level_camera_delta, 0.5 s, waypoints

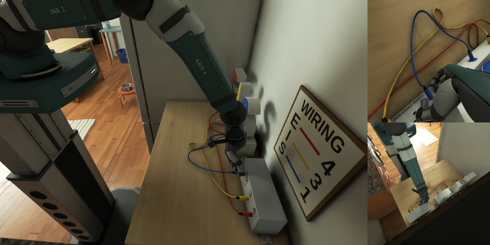R 176 506 348, 28 73 -62, 2 64 77, 22, tips 18 21 107, 17 72 108, 7 44 70. Base. Camera 541, -2 62 79, 100 3 0

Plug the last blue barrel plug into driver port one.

R492491507500498500499t500501499i500500500m500500504
